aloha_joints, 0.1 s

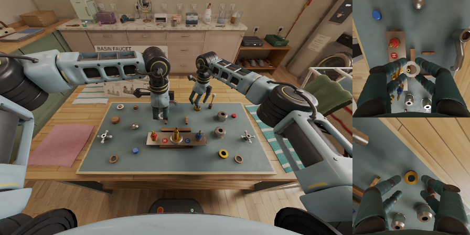R joints 86 16 -87 52 -95 89 -96, 606 -126 82, 0 0 -100, 68 -74 0, 39, tips 18 -28 131, 19 27 131, -19 28 131, -19 -28 131. L joints 107 26 -101 99 -76 85 69, 451 56 155, 1 1 -100, 100 -3 1, 14, tips 19 15 131, 19 -16 130, -19 -16 130, -19 16 130. Torso joints 700. Base. Head 0 51. Camera 131 0 534, 63 0 -78, 0 -100 0
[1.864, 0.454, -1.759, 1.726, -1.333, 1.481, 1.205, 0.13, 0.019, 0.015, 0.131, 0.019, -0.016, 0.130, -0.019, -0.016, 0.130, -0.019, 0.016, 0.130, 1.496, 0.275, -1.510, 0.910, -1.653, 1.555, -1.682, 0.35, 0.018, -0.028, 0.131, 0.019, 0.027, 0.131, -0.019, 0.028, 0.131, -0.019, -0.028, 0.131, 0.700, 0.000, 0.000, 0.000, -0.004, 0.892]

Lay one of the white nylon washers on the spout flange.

[1.842, 0.349, -1.755, 1.794, -1.344, 1.433, 1.370, 0.00, 0.019, 0.012, 0.130, 0.019, -0.011, 0.129, -0.019, -0.010, 0.128, -0.019, 0.010, 0.129, 1.496, 0.275, -1.510, 0.910, -1.654, 1.554, -1.682, 0.35, 0.018, -0.027, 0.131, 0.019, 0.027, 0.131, -0.019, 0.027, 0.131, -0.019, -0.028, 0.131, 0.700, 0.000, 0.000, 0.000, -0.005, 0.892]
